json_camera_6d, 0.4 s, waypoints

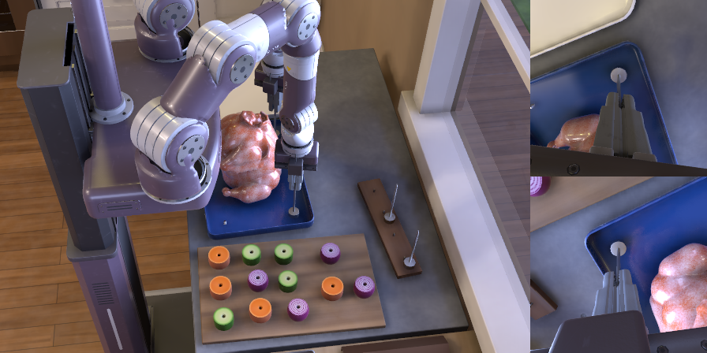R 70 14 1659, 0 65 76, -100 -7 6, 4. L 26 -184 1836, 0 65 76, 92 29 -25, 4. Base. Camera 2195, 0 -65 -76
{"right": {"position": [0.070, 0.014, 1.659], "rotation": [-0.095, 0.760, -0.643, -0.995, -0.071, 0.064], "gripper": 0.004}, "left": {"position": [0.026, -0.184, 1.836], "rotation": [0.386, -0.701, 0.600, 0.923, 0.293, -0.251], "gripper": 0.004}, "base": [0.000, 0.000, 0.000]}

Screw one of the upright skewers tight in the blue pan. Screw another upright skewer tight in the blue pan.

{"right": {"position": [0.070, 0.015, 1.659], "rotation": [-0.113, 0.756, -0.644, -0.994, -0.083, 0.076], "gripper": 0.000}, "left": {"position": [0.026, -0.184, 1.836], "rotation": [0.411, -0.693, 0.592, 0.911, 0.307, -0.274], "gripper": 0.000}, "base": [0.000, 0.000, 0.000]}
